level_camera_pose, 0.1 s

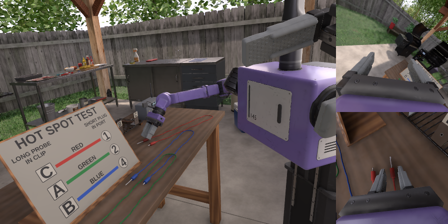R -157 485 1092, -52 73 -44, -65 0 76, 34. L 97 44 194, -96 21 -16, -23 -37 90, 94. Base. Camera 515, -3 32 95, 100 9 0
R461621523448573456435500576034 L524511299404521484477463590094 B500500500

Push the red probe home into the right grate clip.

R461625523448573456435500576034
